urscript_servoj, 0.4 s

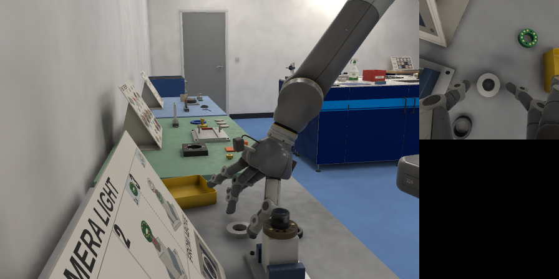R joints 7 15 -2 129 13 11 58, 583 -72 41, 46 -4 -89, 7 -99 7, 76, tips 0 -53 176, 30 124 157, 0 46 178, -30 123 158. Torso joints 692. Base. Camera 865 568 376, -30 -92 -23, -95 32 -2
servoj([0.1222, 0.2586, -0.0361, 2.2526, 0.2318, 0.1863, 1.0199])
rq_move(129)
set_thumb([0.000, -0.053, 0.176])
set_index([0.030, 0.124, 0.157])
set_middle([0.000, 0.046, 0.178])
set_ring([-0.030, 0.123, 0.158])
set_torso([0.692])
set_base([0.000, 0.000, 0.0000])

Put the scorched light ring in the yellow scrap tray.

servoj([-0.1340, 0.0959, -0.2171, 2.2159, -0.0261, 0.3917, 1.2944])
rq_move(134)
set_thumb([0.000, -0.049, 0.176])
set_index([0.030, 0.123, 0.158])
set_middle([0.000, 0.047, 0.178])
set_ring([-0.030, 0.125, 0.156])
